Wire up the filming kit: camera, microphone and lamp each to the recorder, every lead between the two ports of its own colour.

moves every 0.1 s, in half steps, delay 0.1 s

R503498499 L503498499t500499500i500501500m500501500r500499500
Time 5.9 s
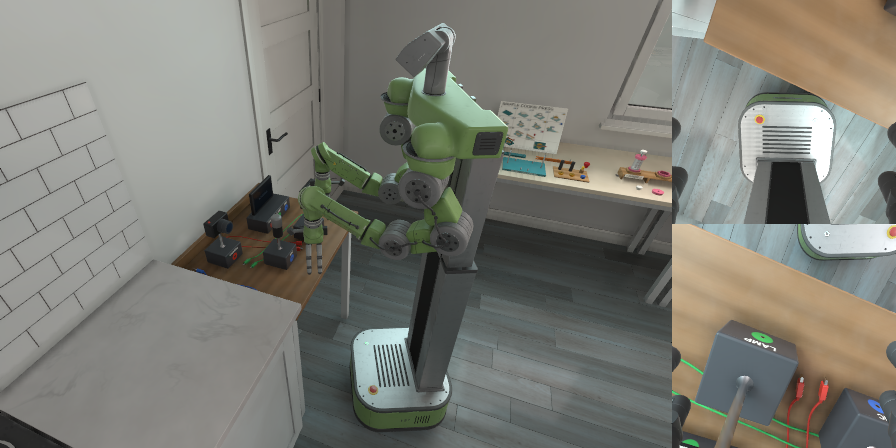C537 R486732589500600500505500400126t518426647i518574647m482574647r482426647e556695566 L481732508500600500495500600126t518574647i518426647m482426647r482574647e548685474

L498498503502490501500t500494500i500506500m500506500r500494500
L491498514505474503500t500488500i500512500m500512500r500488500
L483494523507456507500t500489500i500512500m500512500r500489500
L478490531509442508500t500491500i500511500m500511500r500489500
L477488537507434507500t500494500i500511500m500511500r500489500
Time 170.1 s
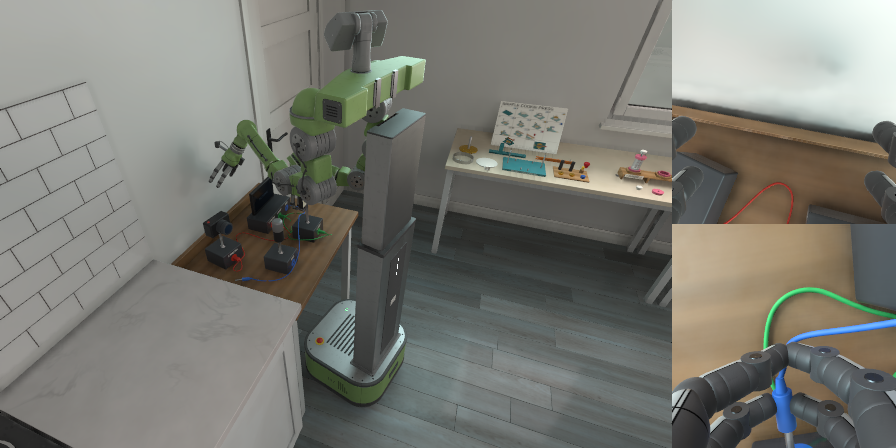C537 R457767638503600497453499412000t518498646i518507647m482511645r482488646e527709614 L376708614444583501523514596112t519564647i518436647m482437647r482564646e458681557

R495506504502498501500 L530594580510526476500
L534604566507518467500
L537610554505512463500
L537612547504508460500
L535610538501506461500
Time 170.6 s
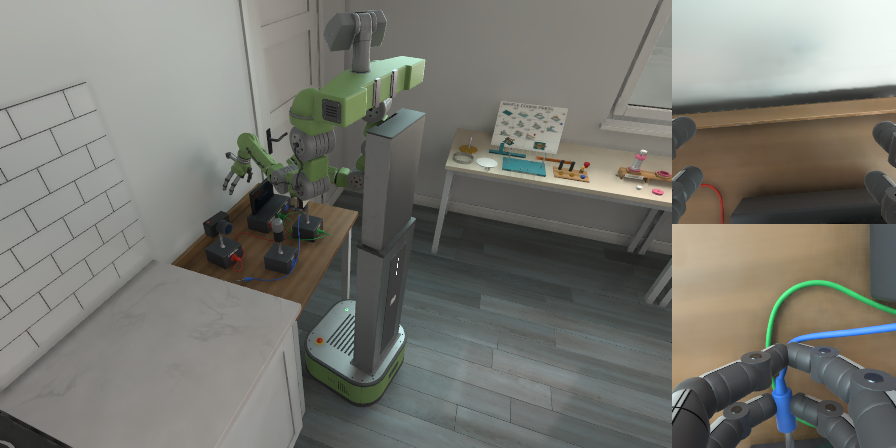C537 R456769639503600498455500411000t518498646i518507647m482511645r482488646e527709614 L385733636466593517546500589112t519564647i518436647m482437647r482564646e453683565

L532604532500504462500
L528590523500502469500
L522570514500502477500
L514548504502500485500
L507526500503498492500
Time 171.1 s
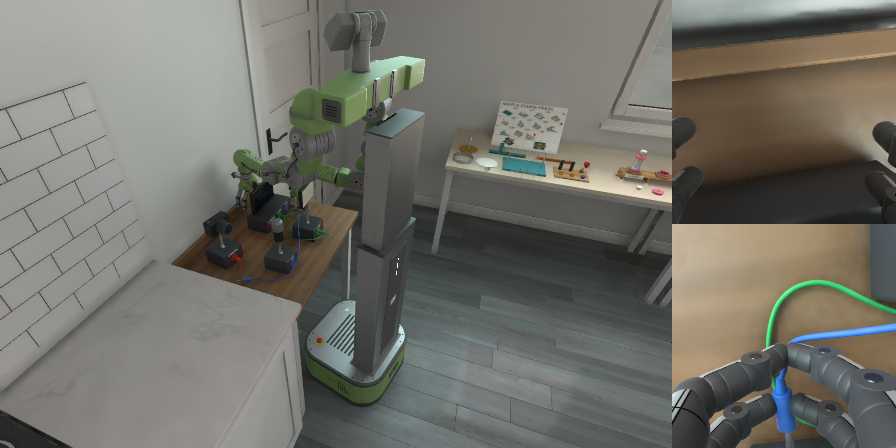C537 R456769639503600498454500411000t518498646i518507647m482511646r482488646e527709614 L394760645497599517548487587112t519564647i518436647m482436647r482564646e443679576

L505510496
L502502497
hold
hold
hold
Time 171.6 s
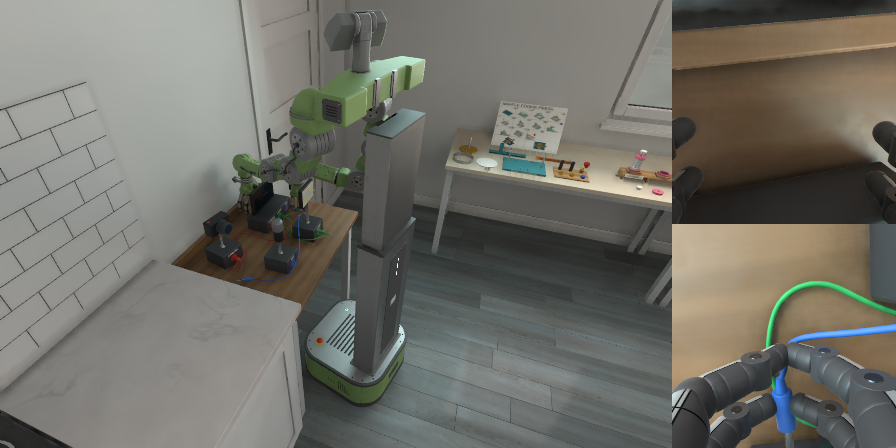C537 R456769639503600498454500411000t518498646i518507647m482511646r482488646e527709614 L395764645500598518547485587112t519564647i518436647m482436647r482564646e442678577

hold
R501500498 L499498497
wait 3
R495500497 L505502496500502500500
R489500495 L511506493
R489498498 L514508492500502500500
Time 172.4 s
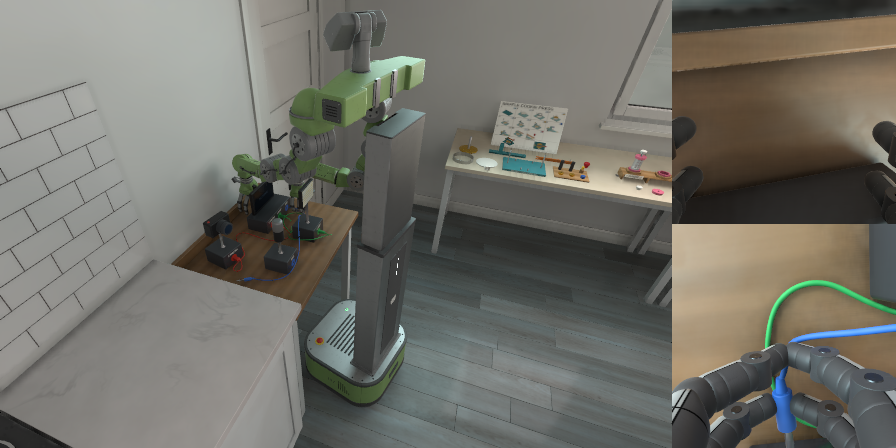C537 R455770639503600498454500411000t518498646i518507647m482511646r482488646e526709614 L395764645500598518548485587112t519564647i518436647m482436647r482564646e442678577

R492498502 L514508492500502500500
R492498502 L512506496500502500500
R491498504 L510504495
R491500504 L508502495
R491500504 L507500497
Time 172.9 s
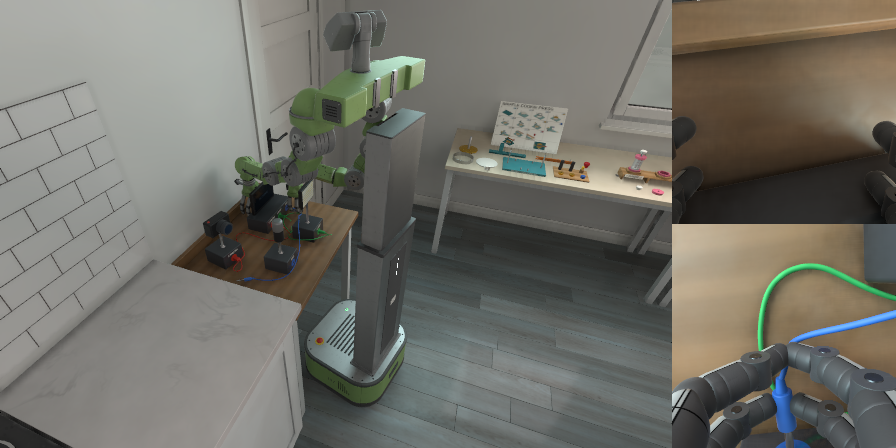C537 R452769639503600498455500411000t518498646i518507647m482511646r482488646e523708615 L398767644500598517549485586112t519564647i518436647m482436647r482564646e444681576

hold
R500498500
hold
L504500498
R500498500
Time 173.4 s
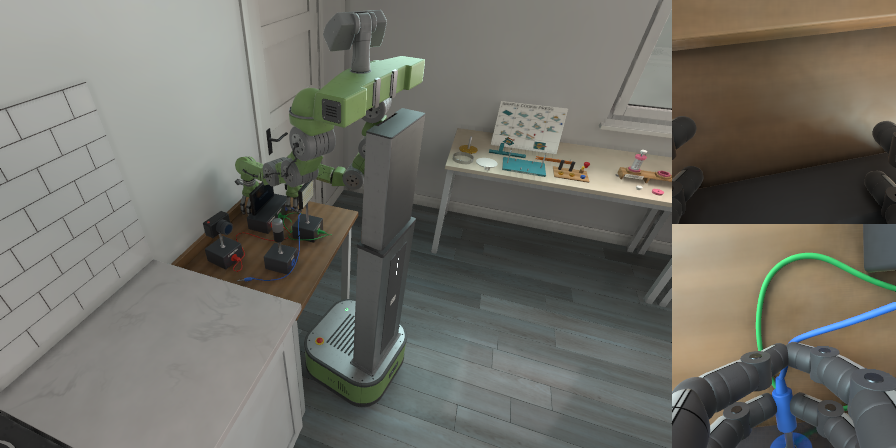C537 R451770640503600498454500411000t518498646i518507647m482511646r482488646e522708615 L398767644501598517549484586112t519564647i518436647m482436647r482564646e444681575

R494500501503500507500 Lr500499501
R490500505505500510500
R486498508506500509500
R481498507 Lr500499500
R481498507 L505504496
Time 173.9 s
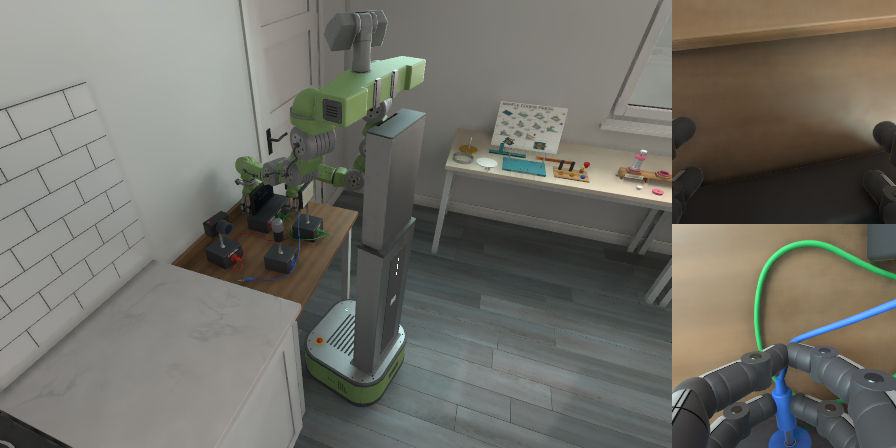C537 R449770641498600501454500411000t518498646i518507647m482511646r482488646e523709615 L398766644500598518548484586112t519564647i518436647m482436647r482564647e444681575

R483496508 L508506495
R480494509 L510508495
R478494509 L511512493r500501500
R476494511 L514516492r500502499
R474492512 L514518492
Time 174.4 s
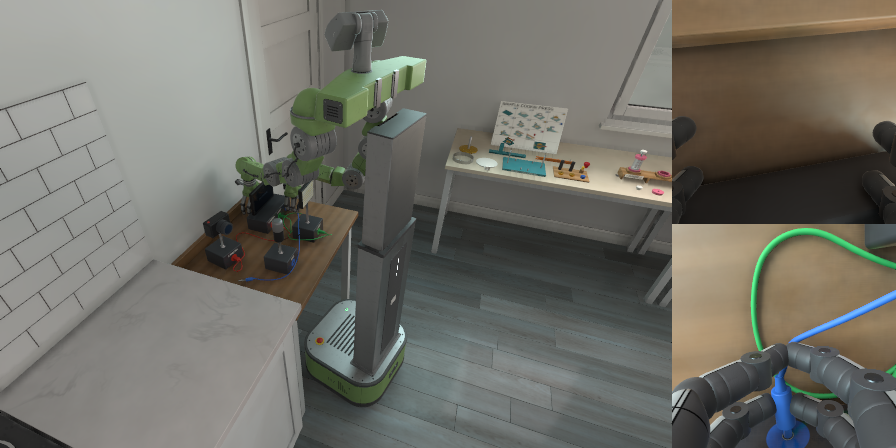C537 R448770641499600500454500411000t518498646i518507647m482510645r482488646e521708615 L398767644500598518547484587112t519564647i518436647m482436647r482563647e444681575

R475492513502498504500 L514518492
hold
Rr500534479 L516514493
hold
Lr500500501
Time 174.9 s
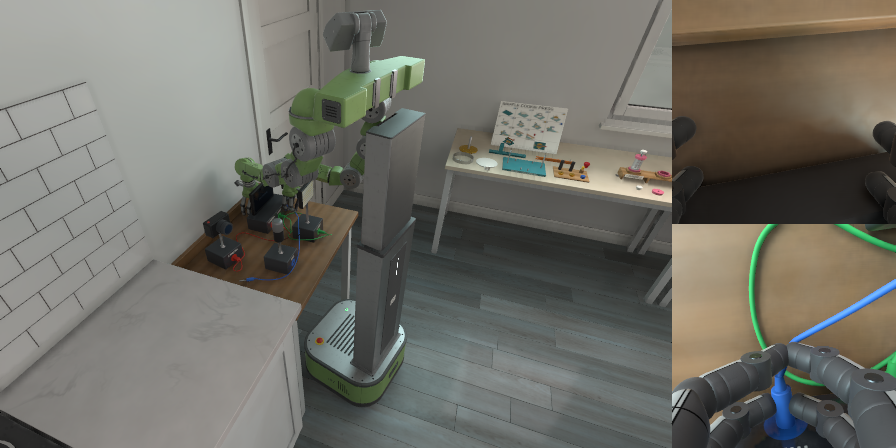C537 R445769642499600500454500411000t518498646i518507647m482510645r482488646e519708616 L398767643501598519546482587112t519564647i518436647m482436647r482565646e444682575

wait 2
R491494504
R490494505 L516514493
R489494507 L517516492
R487492506 L519516493
R486492508
hold
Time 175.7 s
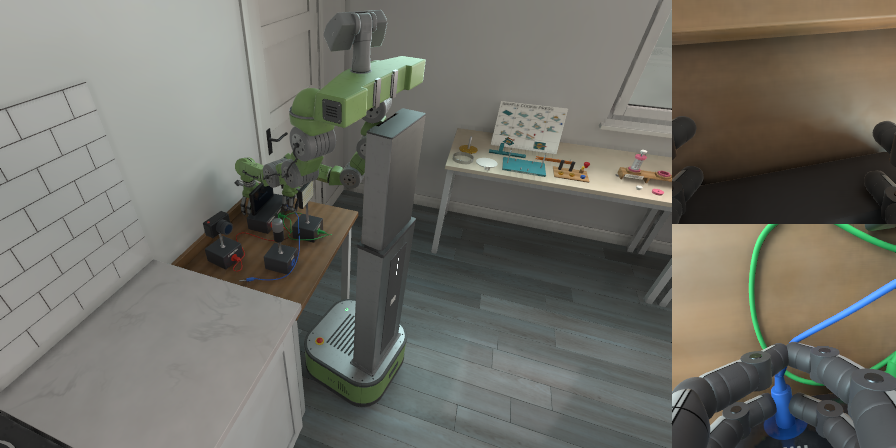C537 R445769642499600500454500411000t518498646i518507647m482510645r482488646e519708616 L399767644501598519546482587112t519564647i518436647m482436647r482564647e444682574

hold
R490494505 L513512494
R493496503501500503500 L509508496
R497498501500500500500 L504504498
R500500500 L500500500
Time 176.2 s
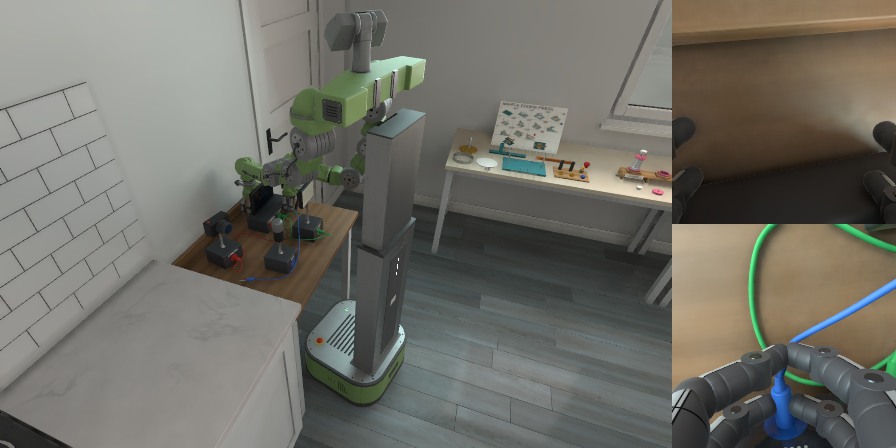C537 R445769642499600500454500411000t518498646i518507647m482510645r482488646e519708616 L398767644501598519546483587112t519564647i518436647m482436647r482564647e444682575

L500498500
R501500498
L501500498
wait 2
Rt500523485i500462474m500468480r500534480 Lt500497500i500502500m500501500r500498500
Rt500512492i500475484m500479488r500523488 Lt500491500i500508500m500507500r500492500
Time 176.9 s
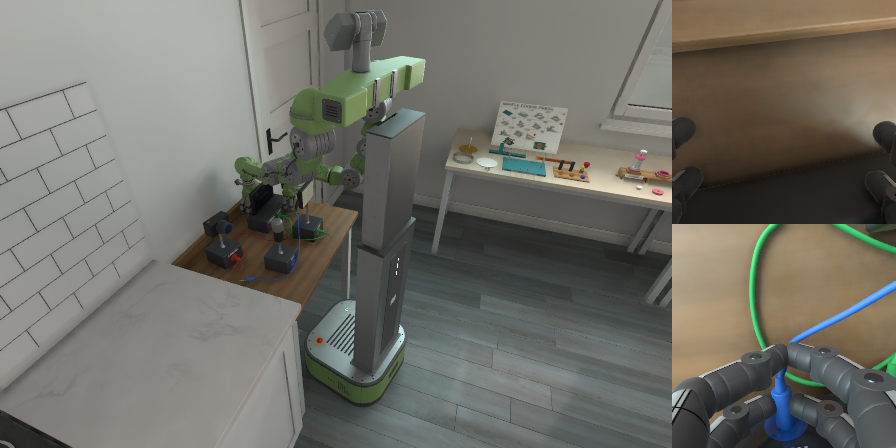C537 R445769642499600500454500411000t518498646i518507647m482510645r482488646e519708616 L398767644501598518548484586112t519564647i518436647m482436647r482565647e444681576

R501500498t500489499i500502496m500502498r500500498 Lt500488500i500511500m500511500r500488500
Rt500475501i500522499m500519501r500483501 Li500511500m500511500r500488500
Rt500474501i500527500m500522501r500480501 Lt500494500i500511500m500511500r500487501
Rt500482501i500523502m500520502r500481501 Lt500496500i500511500m500511500r500486501
Ri500510500m500508500r500492500 Lt500496500i500512500m500511500r500487501
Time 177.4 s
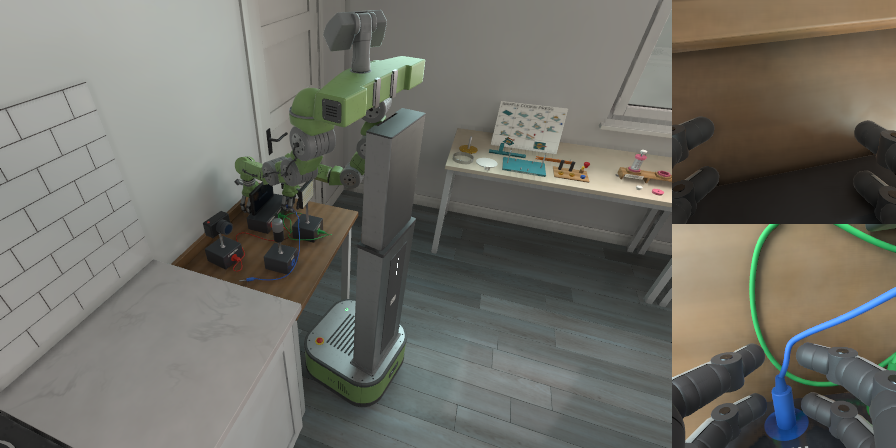C537 R445770642499600500454500411030t518476647i518521646m482524646r482476646e519708616 L398767644501598518549484586087t519552647i518449647m482449647r482555646e444681576

Rm500502500r500498500 Lt500494500i500512500m500511500r500488500
Rm500499500r500501500 L501496498t500493500i500512500m500511500r500488500
Lt500492500i500512500m500512500r500488500
Lt500492500i500505500m500505500r500488500
Lt500489500i500505500m500506500r500495500
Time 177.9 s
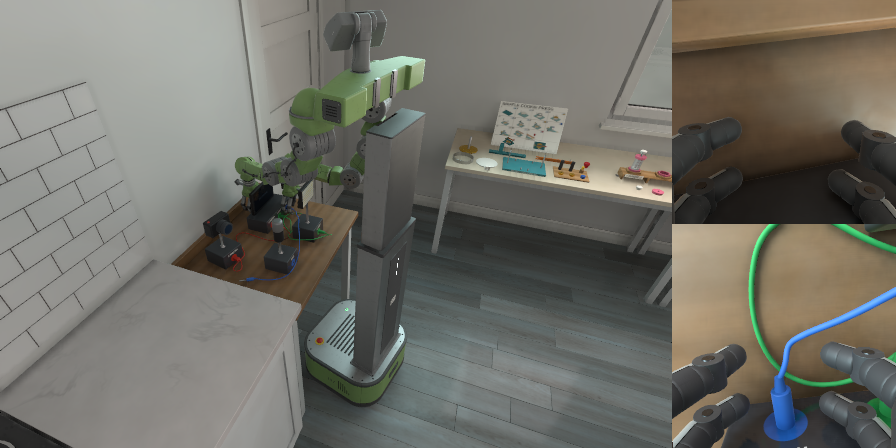C537 R445769642499600500454500411046t518469646i518531646m482531646r482468647e519708616 L398767644501599517549485586060t519543647i518467647m482466647r482537647e444681576

Lt500488500i500503500r500495500
Lt500497500i500508499m500508499r500494499
Lt500490498i500519495m500520495r500479495
Lt500499500i500501500m500502500r500498500
Lt500498500i500495501m500495501r500504501
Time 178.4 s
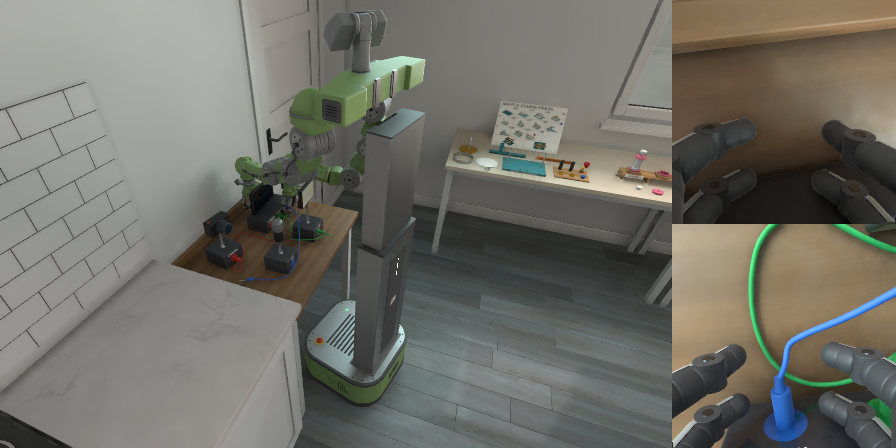C537 R445770642499600500454500411046t518469646i518531646m482531646r482468647e519708616 L398767644500598517549485586036t519530646i518477646m482477646r482524646e444681576

L499498497t500501501
L496496500
L494486501
R503498499 L493472500500500504500
R504498498 L488448500500500514500
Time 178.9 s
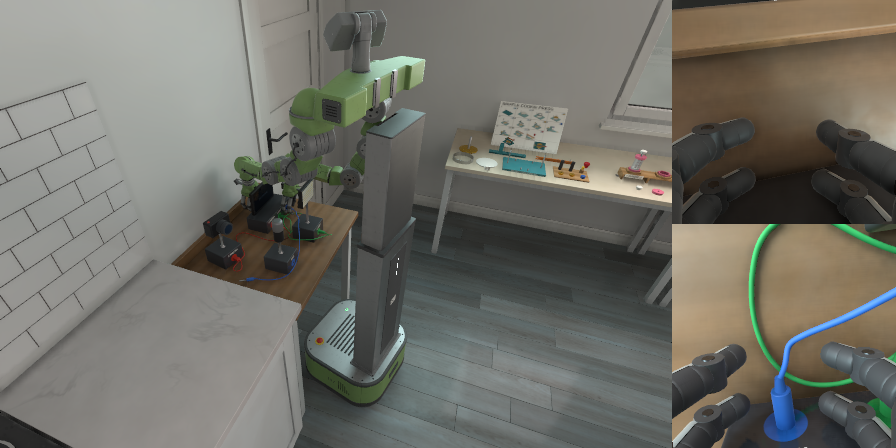C537 R445770642499600500454500411046t518469646i518531646m482531646r482468647e519708616 L397766644500598517549485586039t519528647i518473647m482473647r482527647e443680576

L484428499501500522500
L476410492500492526500
L470404481501478529500
R503494499 L468418461501458522500
R504490498 L470440443501442510500
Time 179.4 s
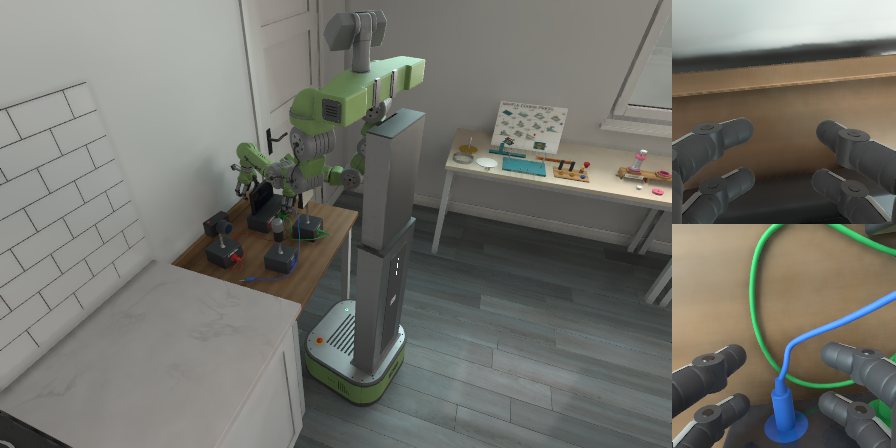C537 R446769642499600500454500411046t518469646i518531646m482531646r482468647e519708616 L390746643479596517545494589039t519528647i518473647m482473647r482528647e450682570

R504480498e499500502 L472458435501436498500e496488483
R504472498e499502502 L476470437502434489500
R504470498 L481478443503434488500
R504468498497500501500 L485482448505434489500
R499450502494498506500 L489482450506434490500
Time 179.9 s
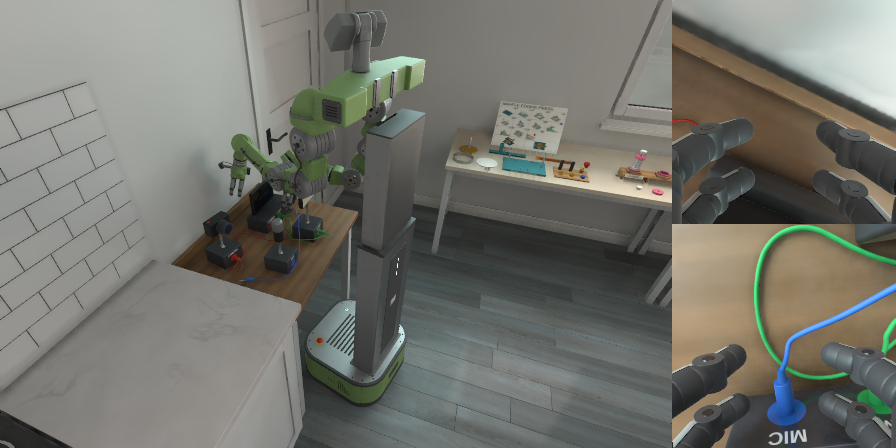C537 R447765641499600500454500411046t518469646i518531646m482531646r482468647e520708616 L384735628474596506495492600039t519528647i518473647m482473647r482528647e450681566

R494428506492494509500 L493482455506436490500
R477408507490490508500 L497484460505436492500
R458394507490488505500 L498484466507436493500
R442390506494486501500 L496484469506436494500
R432398502499484497500 L496484476506436494500
